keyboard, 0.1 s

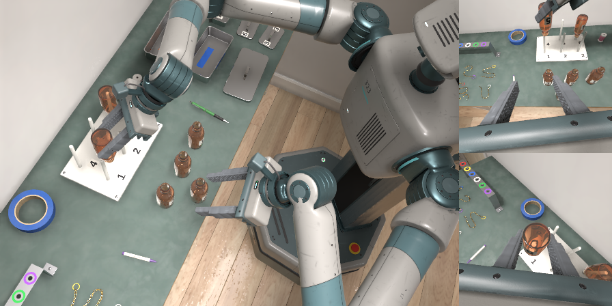R -184 932 454, -60 76 -24, -31 6 95, 47. L 62 886 324, -65 73 19, 27 -1 96, 70. Camera 1173, 11 90 43, 99 -12 0

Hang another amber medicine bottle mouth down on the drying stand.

R> a2 x12
